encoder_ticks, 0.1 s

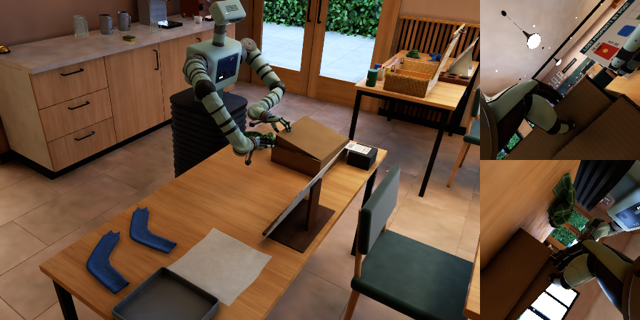R joints 84 63 -126 74 -119 -81 158, 537 -231 119, 69 68 -24, -70 71 0, 14, tips 13 26 104, 18 53 105, 4 53 105. L joints 63 9 -77 87 1 -102 125, 537 -106 134, 72 -6 -69, -69 6 -72, 37, tips 13 -14 104, 18 -64 105, 3 -64 105. Torso joints 223. Base. Camera 1295 -1673 968, -47 73 -50, 83 56 2
3007,2764,619,2893,694,1130,3844,14,13,26,104,18,53,105,4,53,105,2767,2150,1168,3036,2062,893,3468,37,13,-14,104,18,-64,105,3,-64,105,223,0,0,2048

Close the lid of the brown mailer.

3007,2763,620,2892,694,1130,3844,14,13,26,104,18,53,105,4,53,105,2767,2152,1185,3046,2092,895,3446,22,14,-20,104,18,-60,104,3,-63,104,223,0,0,2048
